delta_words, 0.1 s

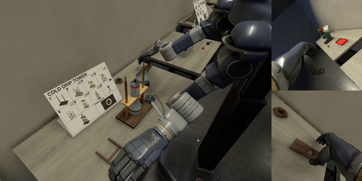R 75 734 1180, -2 100 1, -85 -2 52, 74, tips 15 2 124, 21 91 125, 4 92 125, -13 92 121, -28 93 108. L -27 444 177, -39 88 -29, 68 48 55, 74, tips 15 -2 124, 21 -91 126, 4 -92 125, -12 -92 122, -28 -93 107. Base. Camera 794, 0 66 75, 100 0 0

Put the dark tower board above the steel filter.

R right 4 down 29 away 15 tipaway 0t500500500i500500500m500500500r500500500l500501500 L right 0 close 1t500500500i500500500r500500500l500499500 B500500500
